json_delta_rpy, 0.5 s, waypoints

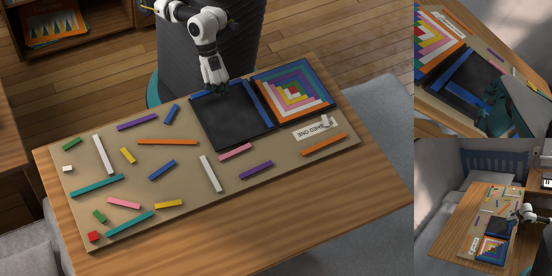R 346 -284 55, 1 -1 -100, 97 -25 1, 5, tips 18 32 107, 19 59 108, 6 45 63, -10 43 56, -22 41 51. Base. Camera 1111 -1049 1563, -37 35 -86, 64 77 4

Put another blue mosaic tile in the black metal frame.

{"arm": {"position": {"x": -3.4, "y": 6.6, "z": -2.5}, "rotation": {"roll": 0.3, "pitch": 0.4, "yaw": -0.5}, "grip": 0.00, "thumb": {"thumb_x": -0.2, "thumb_y": 4.6, "thumb_z": -3.1}, "index": {"index_x": 0.2, "index_y": -6.8, "index_z": -3.4}, "middle": {"middle_x": 0.0, "middle_y": -0.8, "middle_z": -0.2}, "ring": {"ring_x": -0.1, "ring_y": 0.3, "ring_z": -0.3}, "little": {"little_x": 0.8, "little_y": -0.8, "little_z": 0.7}}, "base": {"forward": 0.0, "left": -0.1, "turn_left": 0.0}}
